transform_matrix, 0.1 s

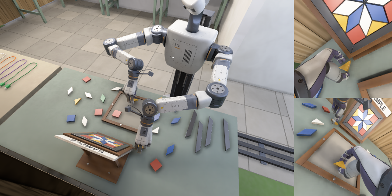R 512 -138 39, 1 2 -100, 97 23 2, 19, tips 15 31 124, 24 66 125, 7 64 126, -10 42 56, -22 41 51. L 724 61 25, 0 -1 -100, -95 -31 0, 39, tips 15 -20 125, 24 -74 125, 6 -74 125, -10 -41 66, -21 -39 60. Base. Camera 972 234 786, -54 -31 -78, -53 85 3
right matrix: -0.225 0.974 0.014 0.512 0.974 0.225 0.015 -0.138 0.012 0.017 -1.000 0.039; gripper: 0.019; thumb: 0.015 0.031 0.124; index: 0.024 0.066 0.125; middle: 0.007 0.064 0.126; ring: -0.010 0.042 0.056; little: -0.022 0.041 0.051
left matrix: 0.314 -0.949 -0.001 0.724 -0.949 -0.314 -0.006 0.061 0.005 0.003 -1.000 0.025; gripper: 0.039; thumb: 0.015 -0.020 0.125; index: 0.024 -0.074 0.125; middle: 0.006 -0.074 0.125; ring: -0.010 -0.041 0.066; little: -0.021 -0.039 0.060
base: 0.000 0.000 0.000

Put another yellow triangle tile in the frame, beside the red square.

right matrix: -0.225 0.974 0.022 0.513 0.974 0.225 0.013 -0.138 0.008 0.025 -1.000 0.029; gripper: 0.004; thumb: 0.016 0.042 0.121; index: 0.023 0.060 0.124; middle: 0.006 0.058 0.123; little: -0.021 0.041 0.052
left matrix: 0.314 -0.949 -0.001 0.725 -0.949 -0.314 -0.005 0.062 0.005 0.002 -1.000 0.016; thumb: 0.015 -0.020 0.124; ring: -0.011 -0.041 0.066
